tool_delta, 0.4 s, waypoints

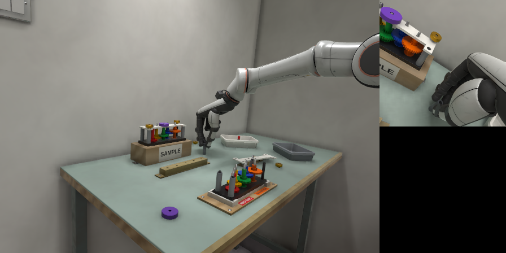R 79 213 908, -4 100 4, -66 -5 75, 4, tips 21 52 177, 34 76 179, 9 78 179, -14 57 94, -30 55 85. Base. Camera 1065, 1 17 99, 100 -7 0

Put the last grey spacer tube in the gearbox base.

R501500492500500500496t501506499i499500498m499498498r500500494l501501496 B500500500
